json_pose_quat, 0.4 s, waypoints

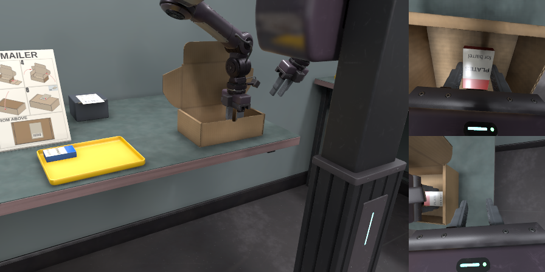R 413 -235 133, 41 22 -89, 11 -98 -19, 34. L 423 -59 26, 0 0 -100, -100 0 0, 49. Base. Camera -514 631 447, 79 -48 -37, -50 -86 4
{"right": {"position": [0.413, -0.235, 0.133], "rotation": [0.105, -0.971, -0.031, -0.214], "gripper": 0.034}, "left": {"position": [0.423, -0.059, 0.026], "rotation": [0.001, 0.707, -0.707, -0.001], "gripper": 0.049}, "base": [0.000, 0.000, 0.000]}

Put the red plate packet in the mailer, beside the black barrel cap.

{"right": {"rotation": [0.104, -0.971, -0.032, -0.214]}, "left": {"position": [0.422, -0.059, 0.019], "rotation": [0.000, 0.708, -0.706, 0.000], "gripper": 0.062}}
